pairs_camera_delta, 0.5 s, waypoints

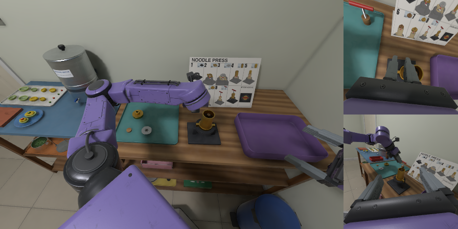R 353 81 357, -69 -49 54, 66 -73 18, 94. L 111 -48 596, 21 5 98, 98 0 -21, 19. Base. Camera 612, 0 -67 -74

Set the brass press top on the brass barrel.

R: position x=+0 y=+0 z=+0 | L: position x=-169 y=-14 z=+75 rotation rx=-18.3 ry=-10.6 rz=-30.7 grip=+64 | base forward=+0 left=+0 turn_left=+0.0
